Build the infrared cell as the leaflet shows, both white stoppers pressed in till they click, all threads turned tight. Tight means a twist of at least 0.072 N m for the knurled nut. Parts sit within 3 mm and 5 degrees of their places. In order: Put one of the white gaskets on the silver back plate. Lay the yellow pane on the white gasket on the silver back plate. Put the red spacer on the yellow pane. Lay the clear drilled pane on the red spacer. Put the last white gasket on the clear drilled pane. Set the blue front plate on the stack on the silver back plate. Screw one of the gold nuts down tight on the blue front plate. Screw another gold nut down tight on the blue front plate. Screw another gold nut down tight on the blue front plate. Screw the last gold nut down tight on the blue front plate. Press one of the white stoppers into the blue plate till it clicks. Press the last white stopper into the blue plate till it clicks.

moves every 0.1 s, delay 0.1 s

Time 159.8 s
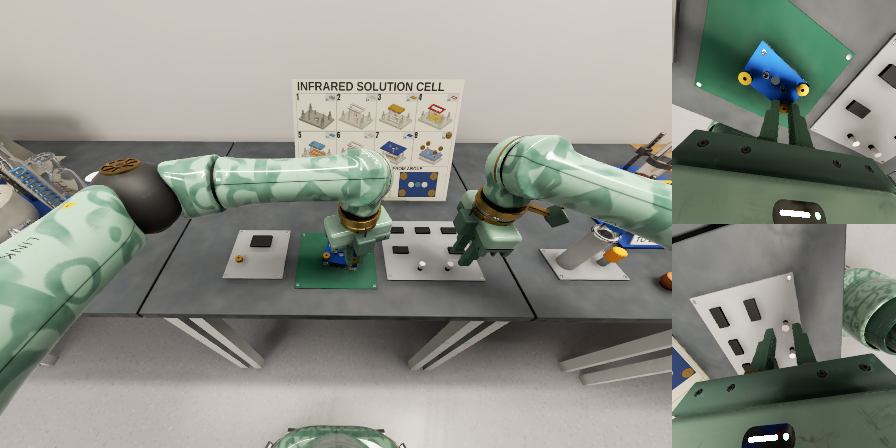C549 R564599317500600500499500400025e624550275 L509605319499600499600501507014e440551306 E501549

L500501500501558499500
L501500500500558499500
L501500500500559500500
L500500499501557500500e503519494
L500500499500551499500
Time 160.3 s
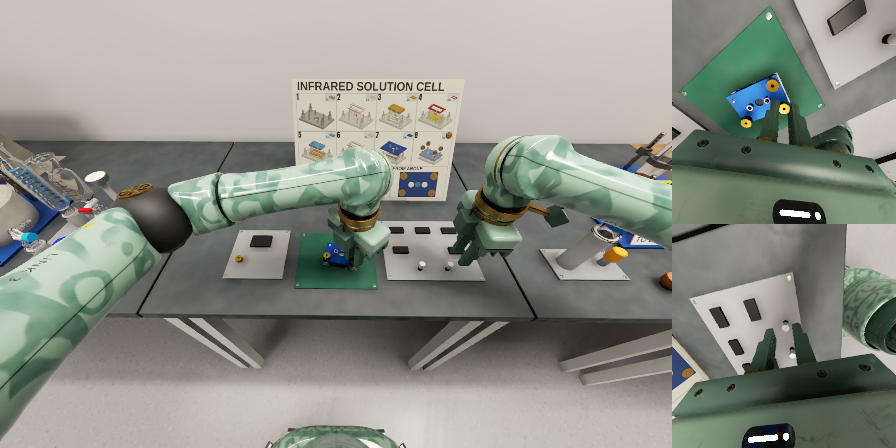C549 R564599317500600500499500400025e623550275 L509605320499600500550501414014e441560303 E501549

L500500499500543499500
L500499499500529500500
L501498499500516500510
L501498499500507500508
hold
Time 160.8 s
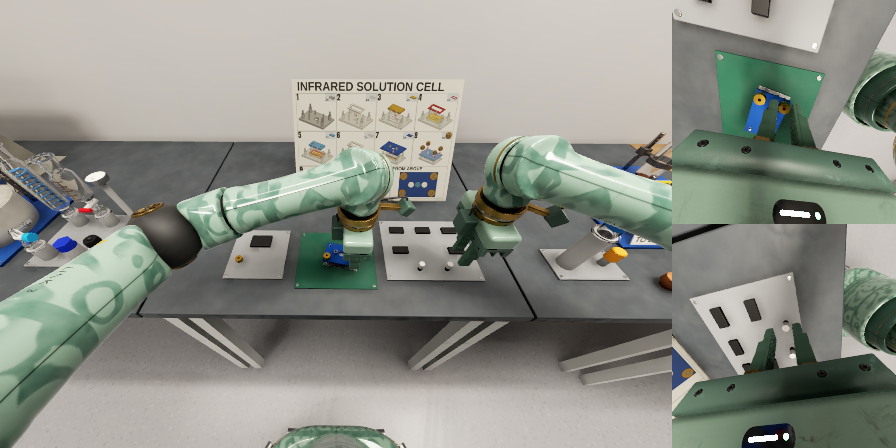C549 R564599317500600500499500400025e623550275 L510605320500600500494500400024e442563302 E501549

hold
hold
hold
L499499499500479500500
L499500500500457500500
L500500500500448500500
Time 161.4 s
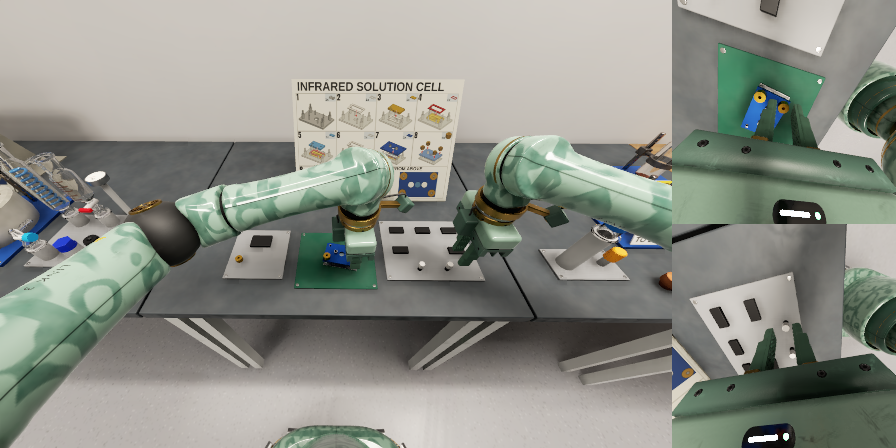C549 R564599317500600500499500400025e623550275 L509605320499600500525500403022e441561303 E501549

L500499500499444500500
L500499500499442500500
L500499500500442500500e498487503
L500499499500442500500
L500499499499441500500
